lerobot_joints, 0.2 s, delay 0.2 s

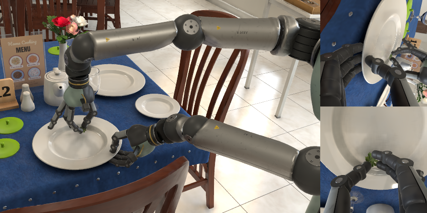R joints 95 28 -142 24 -69 48 95, 660 -521 40, 0 1 -100, 100 -3 0, 8, tips 0 -13 145, 23 6 146, 0 13 147, -23 87 141. L joints 68 -19 -89 53 -24 -29 -97, 612 -375 38, 52 -62 -59, 37 -46 81, 1, tips 0 -7 140, 23 -26 146, 0 -26 146, -23 -26 146. Torso joints 618. Camera 964 397 731, -46 -71 -53, -87 49 9
{"right_j1.pos": 94.8, "right_j2.pos": 28.1, "right_j3.pos": -142.5, "right_j4.pos": 23.7, "right_j5.pos": -69.0, "right_j6.pos": 47.5, "right_j7.pos": 94.7, "right_grip.pos": 7, "right_thumb_x.pos": 0.0, "right_thumb_y.pos": -13.3, "right_thumb_z.pos": 144.8, "right_index_x.pos": 23.0, "right_index_y.pos": 5.5, "right_index_z.pos": 145.5, "right_middle_x.pos": 0.0, "right_middle_y.pos": 12.8, "right_middle_z.pos": 146.5, "right_ring_x.pos": -23.0, "right_ring_y.pos": 86.9, "right_ring_z.pos": 141.2, "left_j1.pos": 68.2, "left_j2.pos": -18.5, "left_j3.pos": -89.1, "left_j4.pos": 53.3, "left_j5.pos": -24.0, "left_j6.pos": -28.6, "left_j7.pos": -97.4, "left_grip.pos": 1, "left_thumb_x.pos": 0.0, "left_thumb_y.pos": -7.1, "left_thumb_z.pos": 140.5, "left_index_x.pos": 23.0, "left_index_y.pos": -26.2, "left_index_z.pos": 145.7, "left_middle_x.pos": 0.0, "left_middle_y.pos": -26.3, "left_middle_z.pos": 145.7, "left_ring_x.pos": -23.0, "left_ring_y.pos": -25.7, "left_ring_z.pos": 145.7, "t1.pos": 618.5}

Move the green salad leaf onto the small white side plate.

{"right_j1.pos": 96.8, "right_j2.pos": 28.2, "right_j3.pos": -143.1, "right_j4.pos": 24.5, "right_j5.pos": -70.8, "right_j6.pos": 47.8, "right_j7.pos": 93.8, "right_grip.pos": 0, "right_thumb_x.pos": 0.0, "right_thumb_y.pos": -4.4, "right_thumb_z.pos": 141.8, "right_index_x.pos": 23.0, "right_index_y.pos": 1.7, "right_index_z.pos": 143.8, "right_middle_x.pos": 0.0, "right_middle_y.pos": 5.9, "right_middle_z.pos": 144.1, "right_ring_x.pos": -23.0, "right_ring_y.pos": 86.7, "right_ring_z.pos": 141.0, "left_j1.pos": 68.2, "left_j2.pos": -18.5, "left_j3.pos": -89.0, "left_j4.pos": 53.4, "left_j5.pos": -24.0, "left_j6.pos": -28.6, "left_j7.pos": -97.4, "left_grip.pos": 0, "left_thumb_x.pos": 0.0, "left_thumb_y.pos": -8.0, "left_thumb_z.pos": 140.2, "left_index_x.pos": 23.0, "left_index_y.pos": -24.3, "left_index_z.pos": 144.9, "left_middle_x.pos": 0.0, "left_middle_y.pos": -23.8, "left_middle_z.pos": 145.2, "left_ring_x.pos": -23.0, "left_ring_y.pos": -23.8, "left_ring_z.pos": 145.2, "t1.pos": 618.6}
